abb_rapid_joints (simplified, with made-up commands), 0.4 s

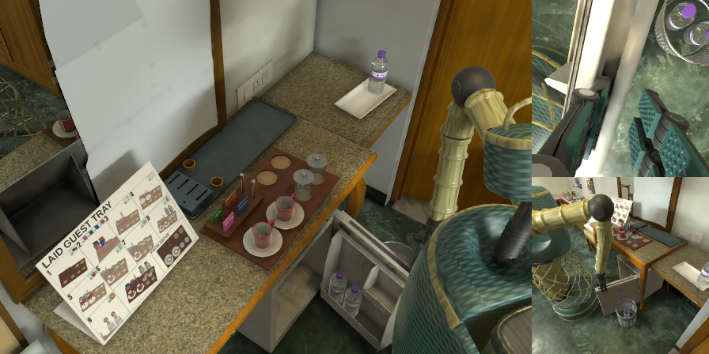R joints 104 5 3 122 -10 15 -17, 455 -194 510, -6 13 -99, 38 -91 -14, 29. Torso joints 568. Base. Camera -419 646 2178, 64 -21 -74, -30 -95 0
MoveAbsJ [103.9,5.5,3.3,122.3,-10.2,14.8,-17.3], v10, fine, tool0;
g_MoveTo 29.4;
Set_torso [567.8];
Set_base [0.0,0.0,0.0];

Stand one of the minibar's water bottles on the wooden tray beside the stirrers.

MoveAbsJ [108.2,2.7,4.6,125.7,-8.1,14.2,-15.8], v150, fine, tool0;
g_MoveTo 41.4;
